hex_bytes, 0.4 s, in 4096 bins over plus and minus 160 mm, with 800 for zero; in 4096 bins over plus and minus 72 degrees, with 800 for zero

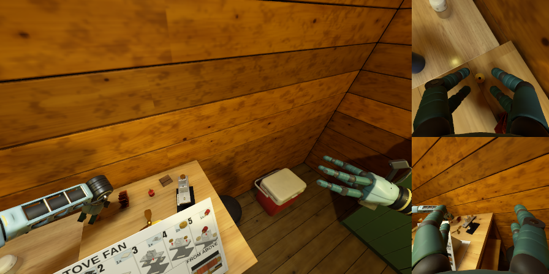R 353 343 276, -76 7 65, 62 37 69, 112, tips 19 -66 131, 19 66 131, -19 66 131, -19 -66 131. L -486 645 292, -52 85 1, 3 0 100, 36, tips 19 26 132, 19 -26 131, -19 -26 131, -19 26 131. Base. Camera 714, 0 62 78, 100 0 0

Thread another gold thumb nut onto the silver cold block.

8008008008008008000008008008008008008008008008008008008008027FA80D8078057FCAE6800800800800800800800800800800800800800800800
